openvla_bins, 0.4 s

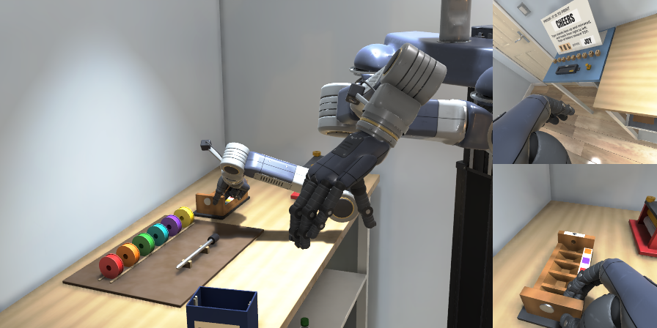R -79 104 1876, -44 75 49, 48 -26 84, 16, tips 17 32 124, 27 62 126, 10 63 127, -10 43 56, -22 41 51. L 123 89 903, 3 96 28, 92 -14 36, 96, tips 15 12 123, 21 -106 124, 4 -106 125, -13 -107 122, -28 -104 102. Base. Camera 682, -3 -96 -28

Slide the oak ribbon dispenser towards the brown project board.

128 128 128 128 128 128 104 127 121 128 126 138 128 126 137 127 128 126 134 128 127 132 128 128 128 128 128 128 255 128 128 128 128 128 128 128 128 128 128 128 128 128 128 128 128 128 128
